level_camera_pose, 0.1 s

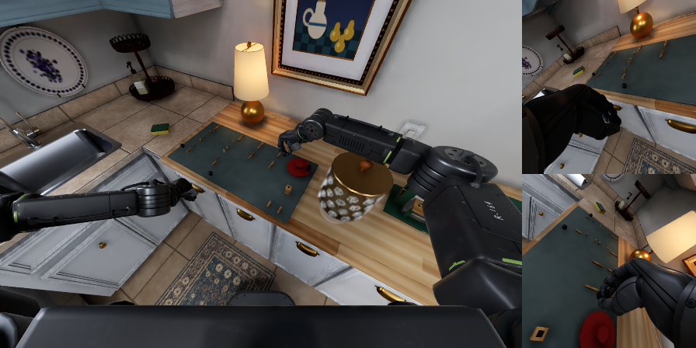R 90 480 488, 0 100 0, -65 0 76, 10, tips 12 26 104, 20 49 106, 5 48 105, -9 36 47, -18 35 43. L -246 520 317, 18 98 10, 36 3 -93, 11, tips 12 -27 105, 20 -51 106, 5 -49 105, -9 -36 47, -18 -35 43. Base. Head 0 52. Camera 662, -1 78 62, 100 1 0
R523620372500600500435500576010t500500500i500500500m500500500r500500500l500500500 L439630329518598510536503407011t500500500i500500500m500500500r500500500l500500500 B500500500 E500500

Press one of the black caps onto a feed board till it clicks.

R537612375501600500431500572000t503516495i497488495m500495498l501499500 L439630329518598510536503407000t503484494i498513495m500504498l501501501
